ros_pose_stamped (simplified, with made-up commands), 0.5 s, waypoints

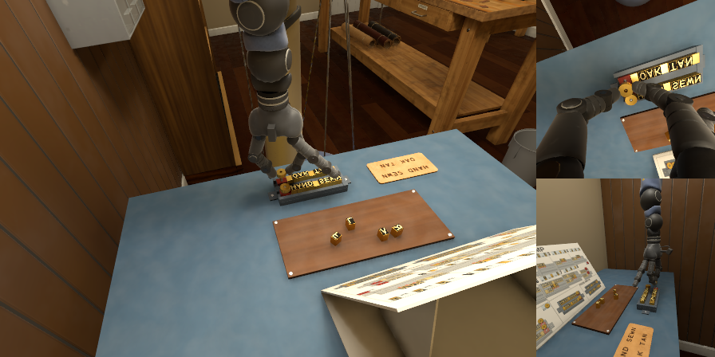R 141 -709 74, 0 1 -100, 98 22 0, 70, tips 0 -20 177, 15 19 178, -15 125 156. Base. Camera 353 -1179 528, -34 65 -68, 92 38 -10
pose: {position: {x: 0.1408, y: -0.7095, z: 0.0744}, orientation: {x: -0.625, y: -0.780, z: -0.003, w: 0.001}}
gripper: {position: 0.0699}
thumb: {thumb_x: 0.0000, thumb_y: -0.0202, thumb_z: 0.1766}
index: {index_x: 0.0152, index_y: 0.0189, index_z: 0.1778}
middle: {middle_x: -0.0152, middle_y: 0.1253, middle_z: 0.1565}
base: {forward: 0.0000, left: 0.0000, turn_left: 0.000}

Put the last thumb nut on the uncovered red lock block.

pose: {position: {x: 0.1364, y: -0.7042, z: 0.0637}, orientation: {x: -0.639, y: -0.769, z: -0.004, w: 0.002}}
gripper: {position: 0.0547}
thumb: {thumb_x: 0.0000, thumb_y: -0.0128, thumb_z: 0.1745}
index: {index_x: 0.0152, index_y: 0.0074, index_z: 0.1736}
middle: {middle_x: -0.0152, middle_y: 0.1266, middle_z: 0.1555}
